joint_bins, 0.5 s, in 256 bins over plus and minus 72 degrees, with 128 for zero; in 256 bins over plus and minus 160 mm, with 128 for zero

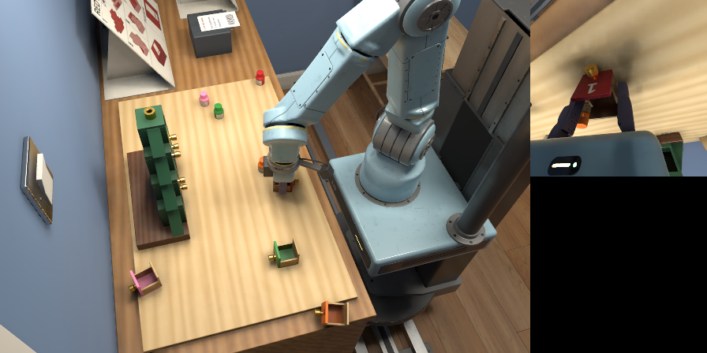R joints -38 11 -34 141 3 36 -1, 356 33 835, -1 0 -100, 25 97 0, 49. Torso joints 381. Camera 552 618 1678, -16 -59 -79, -97 25 0

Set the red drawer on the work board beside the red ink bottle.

128 128 128 128 128 128 127 125 128
